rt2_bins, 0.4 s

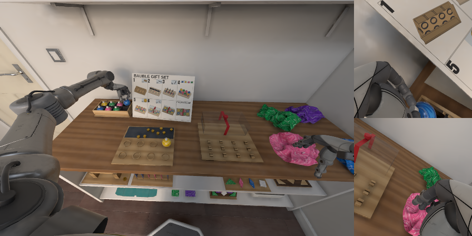R 477 -400 959, 0 0 -100, 100 0 0, 104, tips 9 -10 133, 25 112 135, 6 113 135, -11 113 131. L 764 567 887, 3 -3 -100, -95 30 -4, 1, tips 18 -38 122, 19 -62 124, 7 -49 67, -12 -47 61. Base. Head 14 42. Camera 136 20 1373, 72 18 -67, 24 -97 0

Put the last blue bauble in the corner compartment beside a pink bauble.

0 128 128 128 128 128 128 0 128 128 128 128 128 128 128 128 128 128 128 128 128 128 106 128 128 128 255 128 133 129 127 123 130 128 128 128 128 128 128 128 128 128 128 128
